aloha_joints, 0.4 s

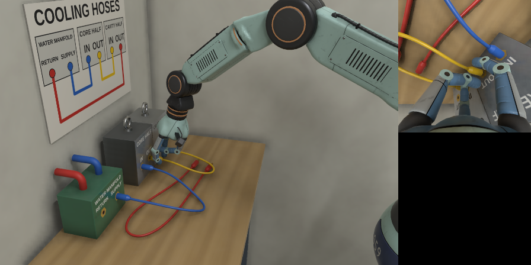R joints 27 53 69 12 39 -28, 603 -304 57, 25 -4 -97, 96 -13 25, 32, tips 0 23 116, 21 12 147, -22 12 147. Torso joints 280. Base. Camera 401 604 565, 10 -90 -41, -99 -11 0
[0.479, 0.918, 1.200, 0.213, 0.673, -0.484, 0.23, 0.000, 0.023, 0.116, 0.021, 0.012, 0.147, -0.022, 0.012, 0.147, 0.280, 0.000, 0.000, 0.000]

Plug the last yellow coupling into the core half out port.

[0.479, 0.919, 1.199, 0.214, 0.674, -0.484, 0.09, 0.000, 0.023, 0.115, 0.008, 0.005, 0.145, -0.008, 0.004, 0.145, 0.280, 0.000, 0.000, 0.000]
